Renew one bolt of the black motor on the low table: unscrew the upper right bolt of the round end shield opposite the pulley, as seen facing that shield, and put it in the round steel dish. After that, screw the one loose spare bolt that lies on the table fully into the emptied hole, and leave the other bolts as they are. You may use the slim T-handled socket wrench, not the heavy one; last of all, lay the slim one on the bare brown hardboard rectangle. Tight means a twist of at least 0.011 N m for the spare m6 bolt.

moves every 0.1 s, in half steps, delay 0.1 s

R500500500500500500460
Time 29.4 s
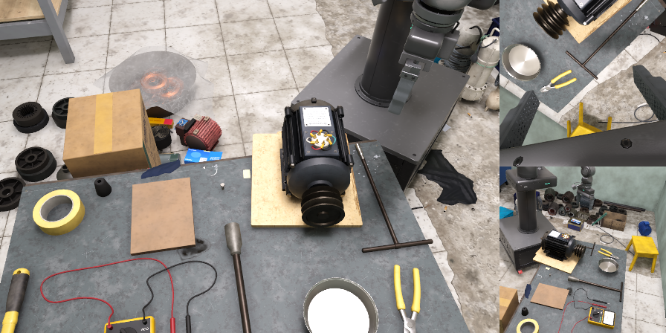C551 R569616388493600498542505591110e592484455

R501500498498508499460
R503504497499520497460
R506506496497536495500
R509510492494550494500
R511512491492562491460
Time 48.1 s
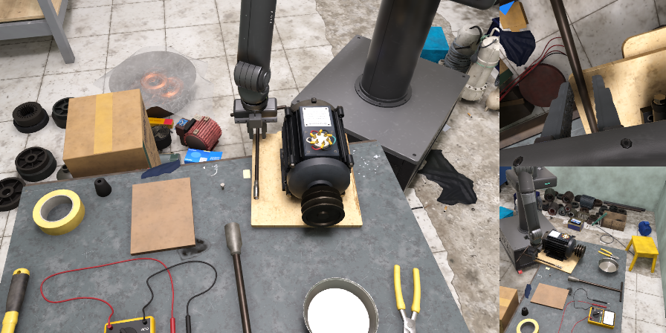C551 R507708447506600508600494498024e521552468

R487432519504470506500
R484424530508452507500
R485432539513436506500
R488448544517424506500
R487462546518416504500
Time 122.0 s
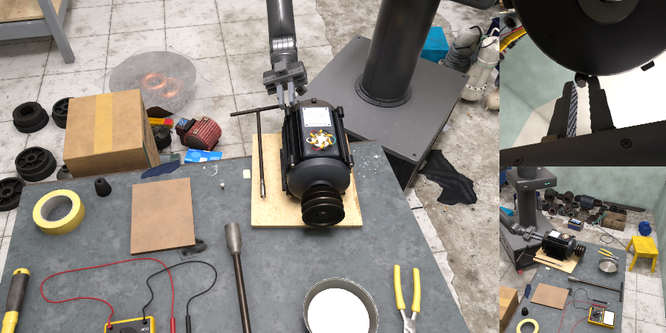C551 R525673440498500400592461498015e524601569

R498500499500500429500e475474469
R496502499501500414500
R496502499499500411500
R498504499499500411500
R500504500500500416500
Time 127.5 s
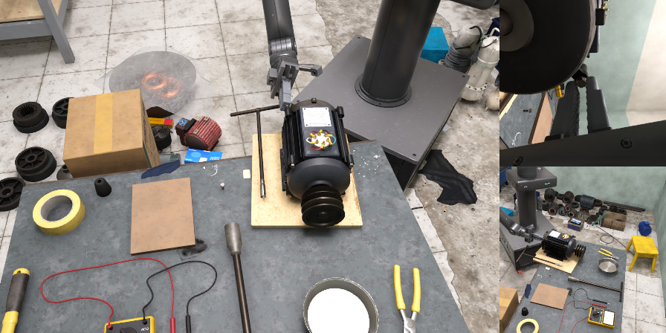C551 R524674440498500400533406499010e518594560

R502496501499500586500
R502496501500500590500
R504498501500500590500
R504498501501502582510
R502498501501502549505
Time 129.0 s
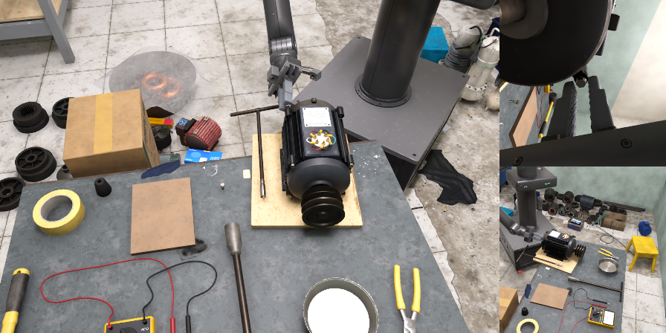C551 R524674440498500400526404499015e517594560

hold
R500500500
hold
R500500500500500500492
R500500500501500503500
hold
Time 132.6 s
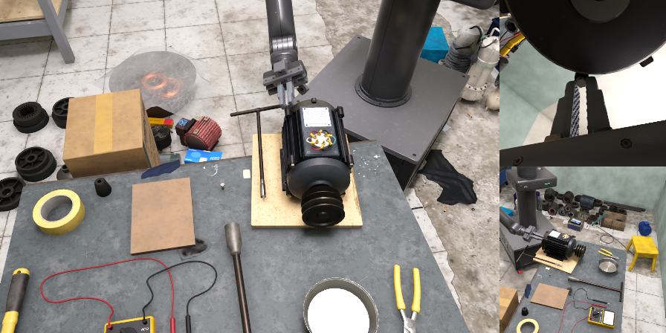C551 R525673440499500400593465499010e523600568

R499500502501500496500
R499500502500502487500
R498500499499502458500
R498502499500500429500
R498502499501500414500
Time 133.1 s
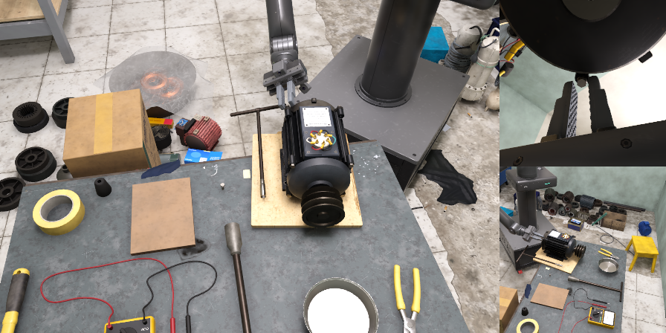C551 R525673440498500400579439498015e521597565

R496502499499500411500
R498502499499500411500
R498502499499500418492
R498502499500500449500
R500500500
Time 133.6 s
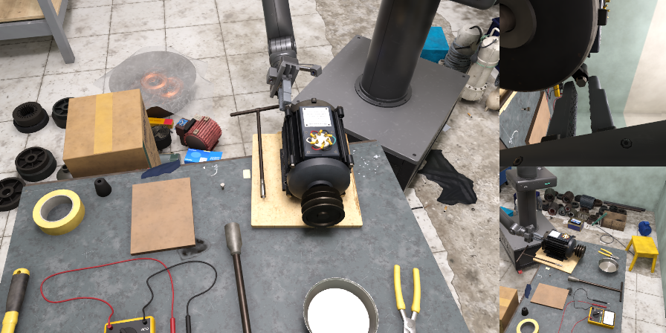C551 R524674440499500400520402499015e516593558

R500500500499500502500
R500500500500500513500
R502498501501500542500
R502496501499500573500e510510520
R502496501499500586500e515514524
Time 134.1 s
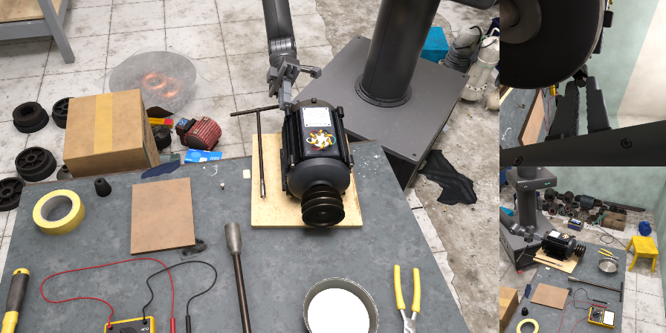C551 R524674440498500400547412499010e518594561

R504496501501500589500e518516529
R504498501501500589500
R504498501500500584510
R501500503500500551505
hold
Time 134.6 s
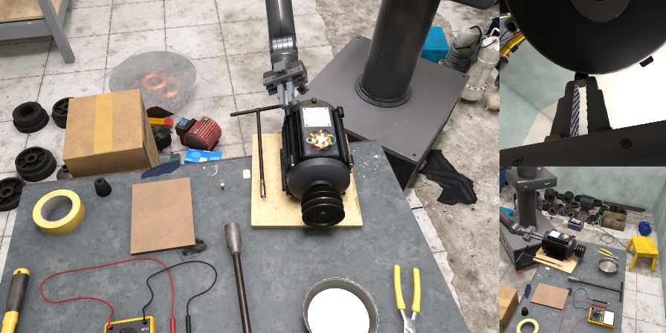C551 R525673440498500400593464499010e523599567

R499500502501500498500
R500500500500500487500
R500500500501500458500
R498500499501500427500
R496502499499502411500
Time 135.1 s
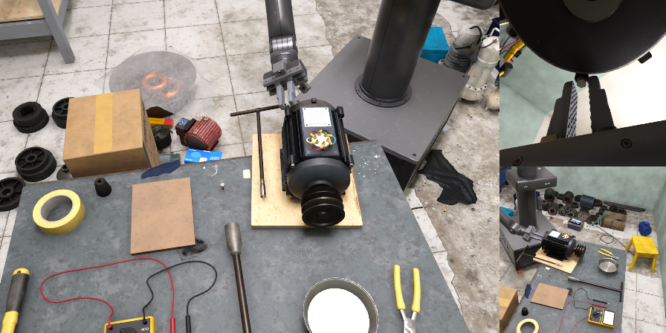C551 R525673440499500400579439499015e520597565

R496504499500502410500
R497502501499500411500
R498502499499500418500
R498502499500500448500
hold
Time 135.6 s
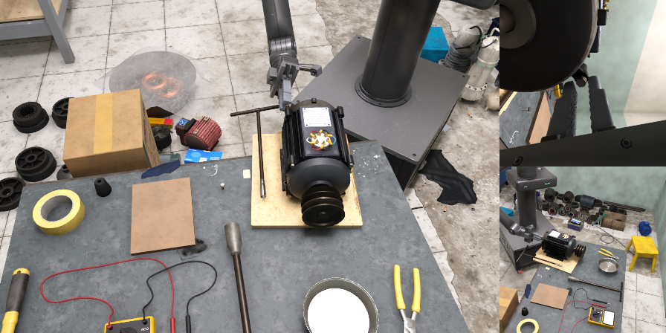C551 R524674440498501400518402499015e516592558

hold
hold
R500500500499500502492
R503498499499500504500
R503498499498500506500
R500500500500500513500
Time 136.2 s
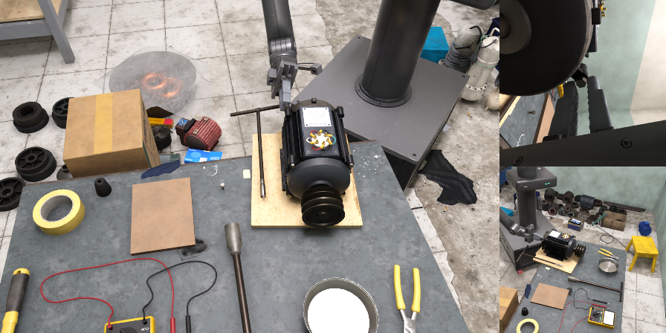C551 R524674440498500400520402500010e516593558

R500498500499500542500
R502496501500500571500
R502496501501500587497
R502496501501500589500
R504496501501500589500
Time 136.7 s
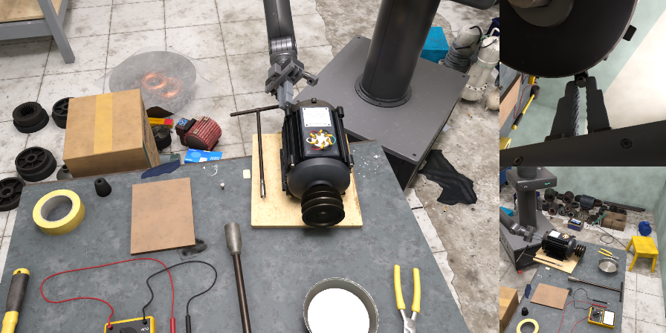C551 R524673440499500400573432499010e520596564

R504498501500502584505e521520526
R502498501500502551500e512512514
R500498500499500515500e503504505
R500500500499500497500
R500500500500500487500
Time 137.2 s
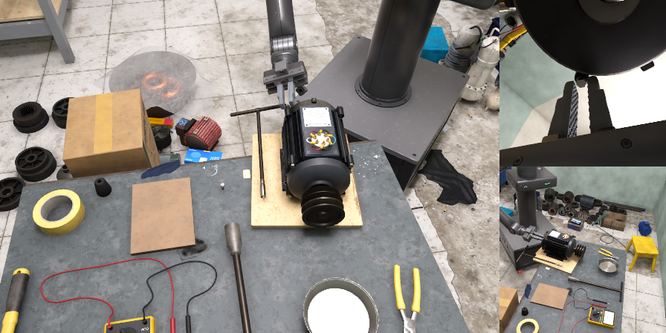C551 R525673440498500400593464498015e523599567

R500500500501500458500
R498500499501500427500
R496502501499500413500
R496504501499500411500
R498504499499500411500
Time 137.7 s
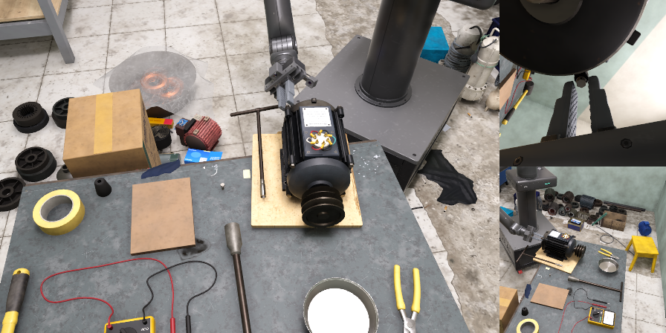C551 R524674440498500400555416499015e518595561

R498502499499500418492
R500500500500500449500
R500500500
R500500500499500502500
R500500500500500513500
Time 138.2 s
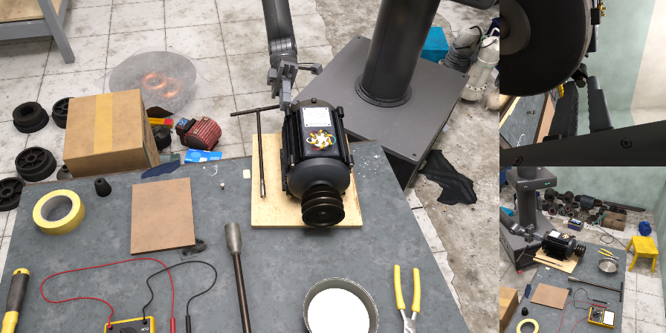C551 R524674440498500400519402500010e516593558

R500498500501500542500
R502496501499500573500
R502496501499500588500
R502496501501500589500
R504496501501500589500
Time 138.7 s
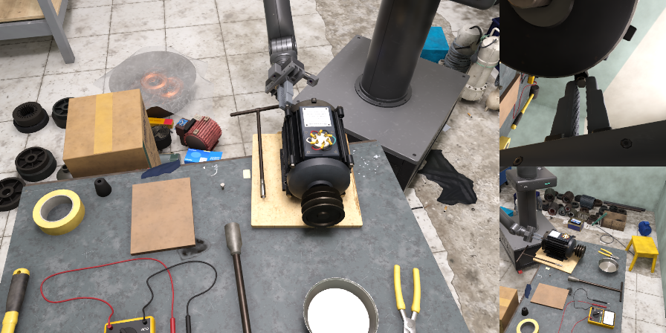C551 R524673440498500400573432499010e520596563

R504498501501500582506
R502498501500500551500
hold
R500500500501500498500
R500500500500500487500
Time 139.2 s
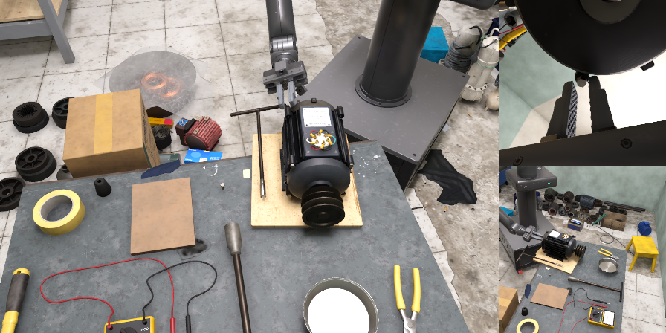C551 R525673440498500400593464499016e523599567

R500500500499500458500
R497502501501500427500
R496502501501500414500
R496502499499500411500
R498502499500500410500
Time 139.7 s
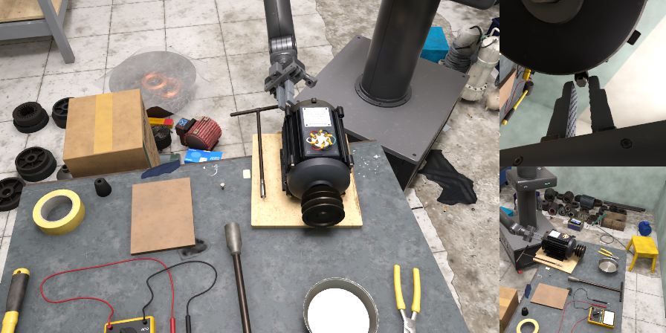C551 R524673440498500400555416499016e518595561

R500504500500500416492
R500502500500500449500
R498500499501500485500
R498500499501500504500
R500500500500500513500
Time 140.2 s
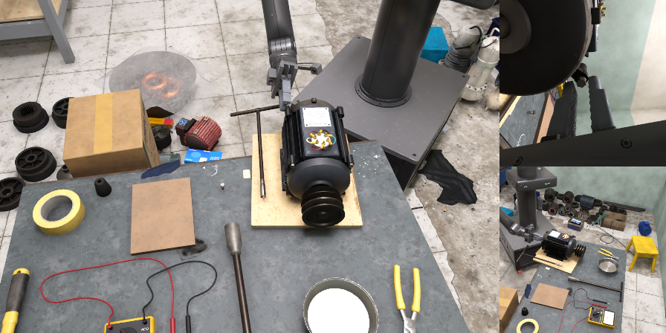C551 R524674440498500400520402499010e516592558

R502498501499500542500
R502496501500500571500
R504496501499500586497e515514524
R504496501500500590500e515516524
R504498501500500590500
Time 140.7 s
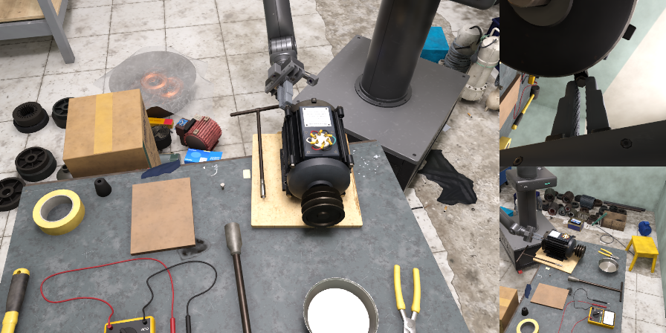C551 R524673440498500400573432499009e519596563

R504498501501500582506
R502500501501500549500
hold
R500500500501502498500
R500500500500502487500
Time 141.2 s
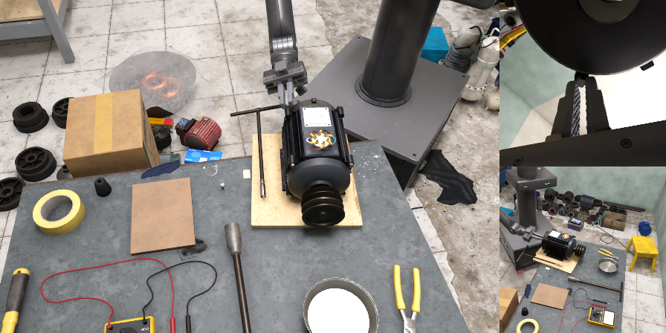C551 R525673440498500400593464498015e522599567

R498500499499500458500
R497502501501498427500
R497502501501500414500
R498502499499500411500
R498502499499500411500
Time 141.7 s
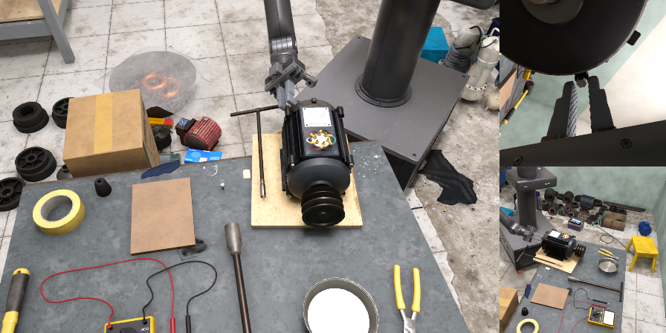C551 R524674440498500400555416499015e518595561

R497504501500500416500
R498502499500500448500
R498500499500500481500
hold
hold
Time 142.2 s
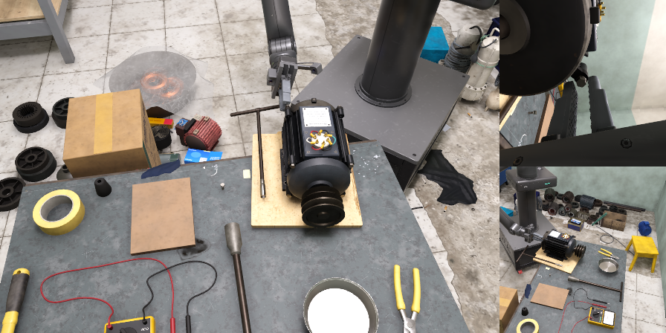C551 R524674440498500400517401500015e516592557

R502500494
R501500490499500502492
R501500492
R501500498501500504500
R500500500500500506500
R500500500500500513500
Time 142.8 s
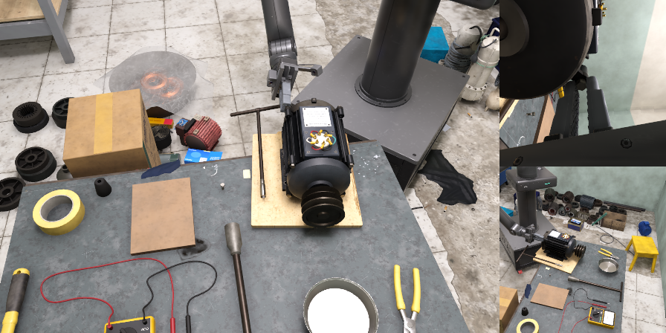C551 R524674439498500400520402500011e516593557

R502498501501500542500
R502498501500500571496
R502496501499500586500
R503498503501500589500
R503498503502502589500
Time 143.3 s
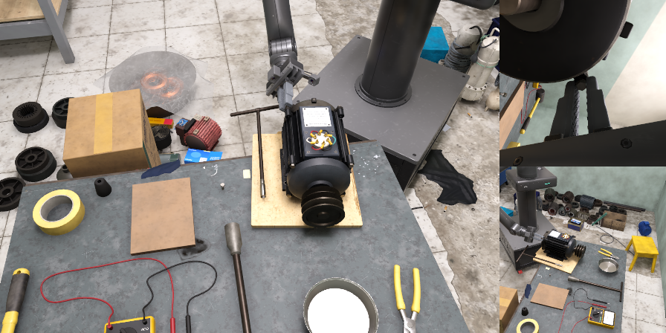C551 R524673439498499400568426499011e519596562

R503498503502502585500e519516527
R503500505500500552500e510508514
R501500504500500519500
R501500504501500503500
hold
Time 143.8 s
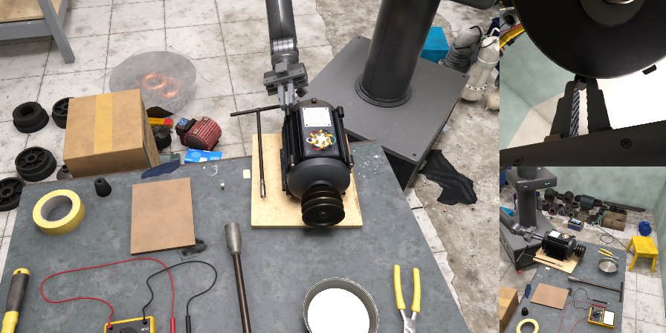C551 R525673439498500400594467498011e522599566

hold
hold
R499500504501498496510
R499500504502498494504
R499500504500500494500
R499500504500500494500
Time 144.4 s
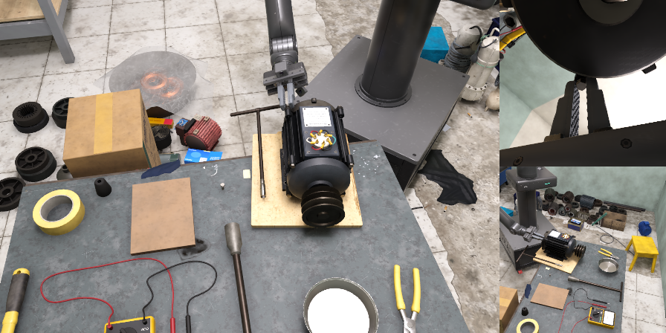C551 R525673439499500400593465499011e521598565

R499500504501500485500
R499502504502500456500
R496502505501500427500
R496502505501500412500
R498502499500500410500
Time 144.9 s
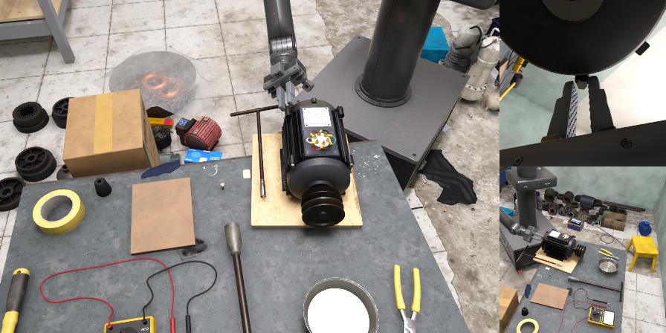C551 R524674440499501400567426499015e518595561

R499502497500500410500
R498504499499500418492
R498502499500502449500
R498502499501502485500
R500500500501500503500
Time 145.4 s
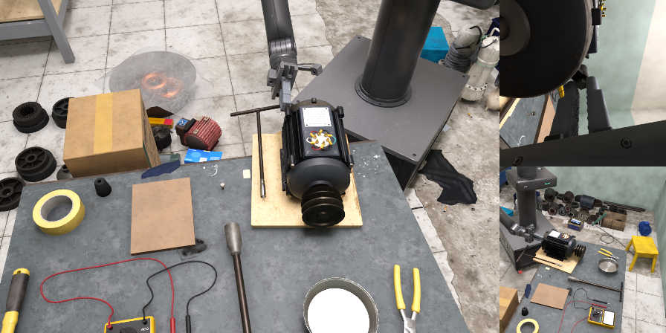C551 R524674439498500400518402500011e515592556

R500500500500500513496
R500498500499500542500
R500498500499500573500
R502498501501500589500
R501498503501500589500
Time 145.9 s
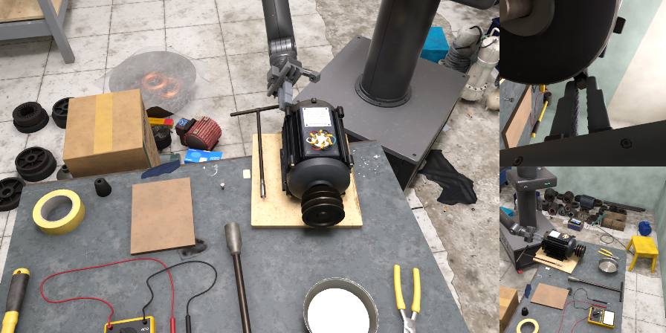C551 R524674439499500400560420499011e518595560

R503498503501500589500
R503498503502500585500
R501500504502500553500
R501500504500500519500
hold
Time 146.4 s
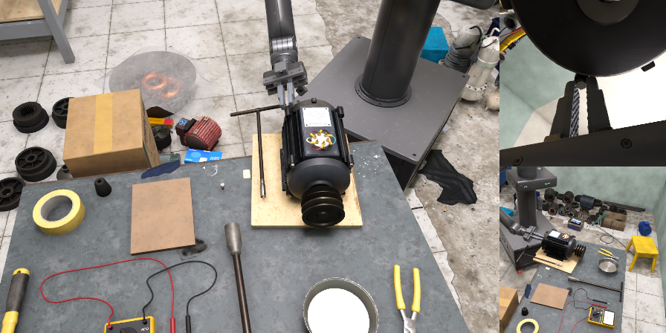C551 R525673439499500400594465499011e521598566

hold
R499500502501502503500
R497500501501502503510
R497500501501500498504
R497500501499500496500
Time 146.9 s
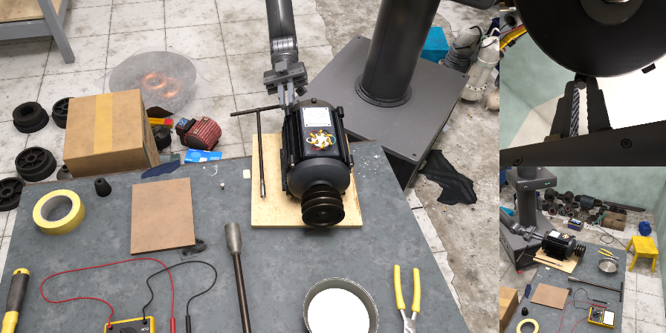C551 R525673439499500400594465499011e522598566

R497500501500502494500
R497500501502502488500
R498500499500500460500
R498500499498500428500
R498502499499500413500
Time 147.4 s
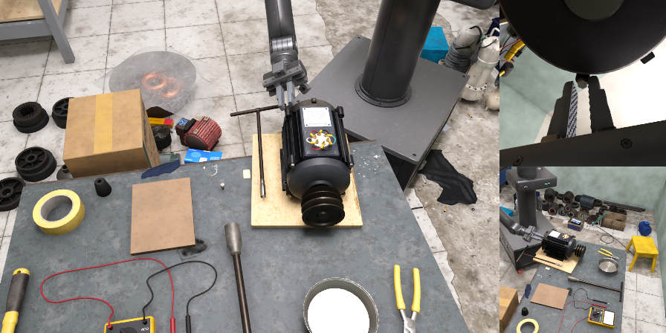C551 R524673440498500400579439498015e520596563

R498504499499500411500
R498502499499500411500
R498502499500500416492
R498502499500500449500
R500500500501500485500
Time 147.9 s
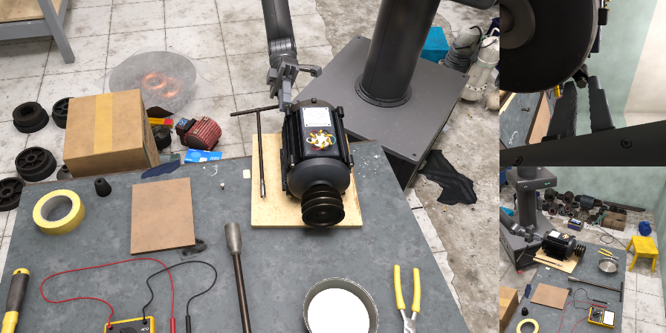C551 R524674439498500400519402500015e516592557

R500500500501500503500
R500500500500500513500
R500500500501500542500
R502498501501500574496
R502498501501500587500
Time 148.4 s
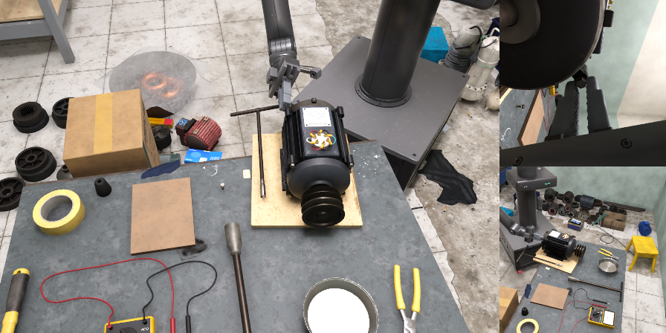C551 R524674439498500400547412499011e517594559

R504498501501500589500
R503500503502500591500e517516526
R503500503502500585500
R501502503502500553500
R501502504501500521500
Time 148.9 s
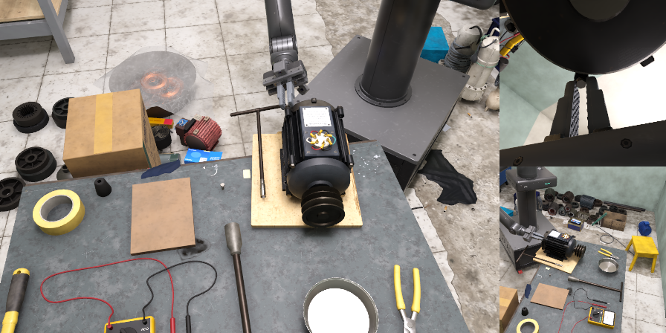C551 R525673439498500400593464499011e521598565

hold
hold
R499504502
R498504499503502499510
R498504499503502497504
R498506499501500496500
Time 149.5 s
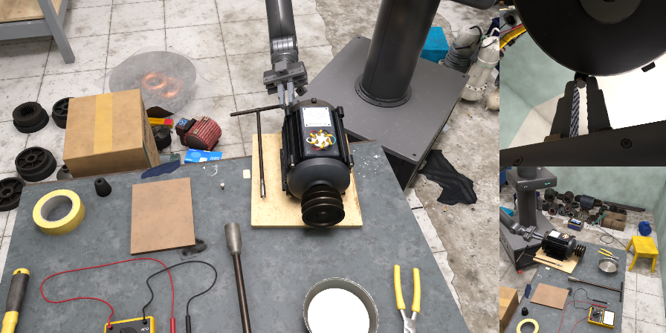C551 R525673440498500400594465498015e522598566

R500502500502500494500
R500500500502500488500
R498500499500500460500
R496500499498500428500
R496500499499502413500
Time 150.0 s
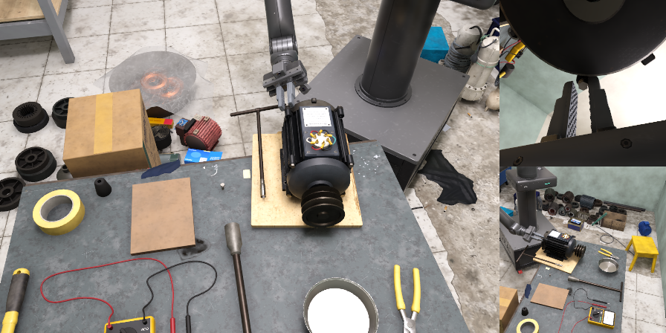C551 R524674439498501400579438498015e519596563

R498502499499502411500
R497504501499500411500
R498504499499500418492
R498502499500500449500
hold
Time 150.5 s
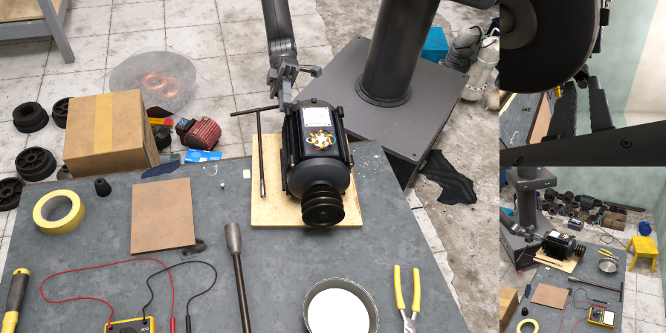C551 R524674439498500400519402499015e515592556

R500500500501502503500
R500500500500502513500
R500502500501500542500
R500500500501498574500
R502500501503500587496
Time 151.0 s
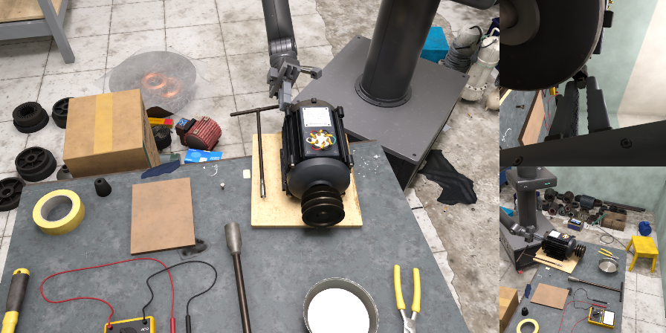C551 R524674439498500400546411499011e517593559

R501500503502500591500
R503500503502500591500
R503502505502500585500
R501502504503500556500
hold
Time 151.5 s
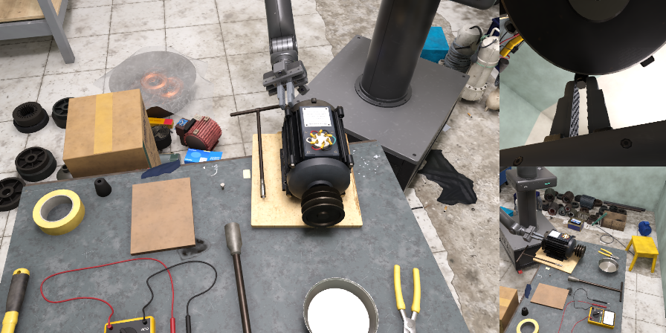C551 R525673439498500400593464499011e521598565

R499504504
hold
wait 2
R499504504501502503500
R499506502501502503510
R499506502503502499504
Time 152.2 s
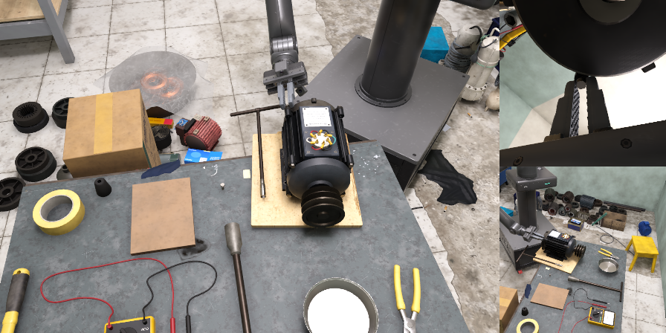C551 R525673439498500400594466498011e522599566

R497506501503500497500
R497506501501500496500
R500500500501500490500e494494492
R500500500501500458500e487484483
R498500499500502429500e481480475
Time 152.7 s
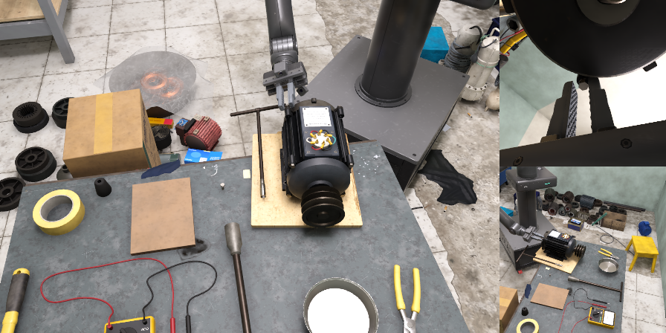C551 R525674440498501400588452498015e520597564

R496502499499502413500e482482471
R496502499499500411500
R497504501499500411500
R496504501499502418492
R498502499500502449500
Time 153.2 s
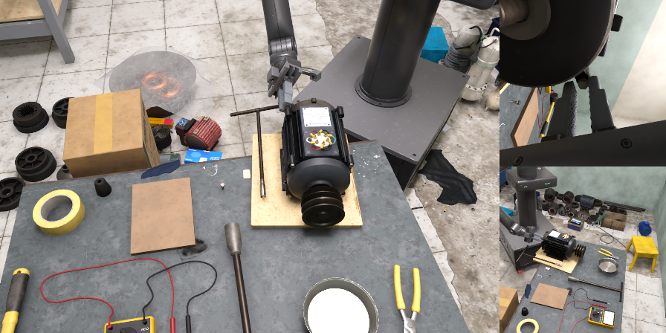C551 R524674440498501400526403499015e516592557

R498502499501500485500
R500500500501500503500
R497504501502500513500
R500502500501500542500
R500502500501500574496
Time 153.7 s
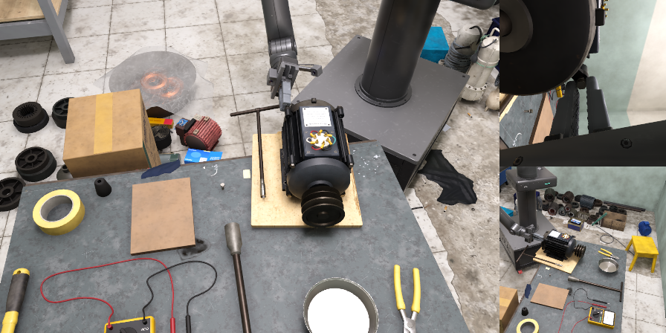C551 R524674440498500400532405499011e516593557

R501500503502500589500
R501502503504502592500
R501502503504500592500
R503502505504500585500
R501504504503500556500
